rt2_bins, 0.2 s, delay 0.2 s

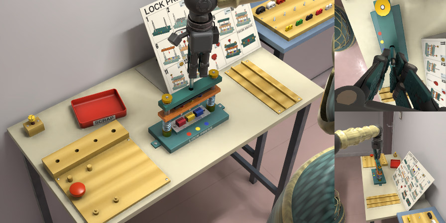R 685 -193 223, 0 0 -100, 87 -49 0, 11. Base. Camera -97 509 1117, 56 -43 -71, -61 -80 0

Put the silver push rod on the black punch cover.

0 128 128 123 129 129 128 239 128 128 128
